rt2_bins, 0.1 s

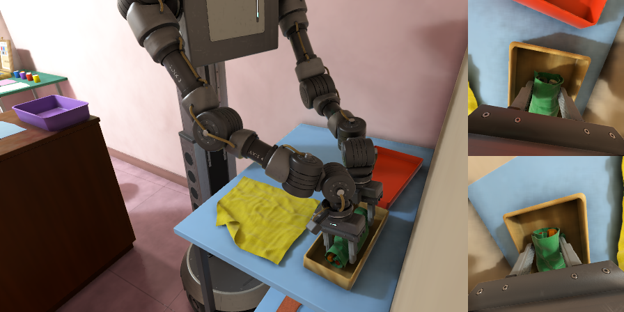R 605 -94 29, 18 3 -98, -97 -16 -18, 49. L 568 58 30, 17 3 -98, 97 16 18, 49. Base. Camera 860 -604 623, -69 53 -49, 63 77 -7

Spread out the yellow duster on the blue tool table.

0 128 128 128 128 128 128 142 128 128 128 128 128 128 142 128 128 128
